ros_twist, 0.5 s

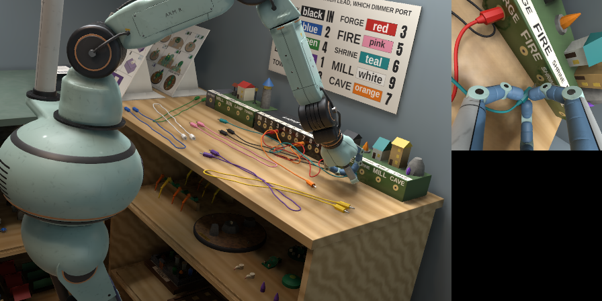R 613 -267 29, 69 2 -72, 38 -86 35, 11, tips 0 -14 132, 10 5 132, -12 7 132. Base. Camera -437 -1158 539, 54 77 -34, 84 -54 11

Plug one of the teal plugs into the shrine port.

twist: {linear: {x: 0.025, y: 0.002, z: 0.003}, angular: {x: 0.00, y: -0.02, z: 0.09}}
gripper: {position: 0.000}
thumb: {thumb_x: 0.000, thumb_y: 0.000, thumb_z: 0.000}
index: {index_x: 0.000, index_y: 0.000, index_z: 0.000}
middle: {middle_x: 0.000, middle_y: 0.000, middle_z: 0.000}
cmd_vel: {linear: {x: 0.000, y: 0.000}, angular: {z: 0.000}}
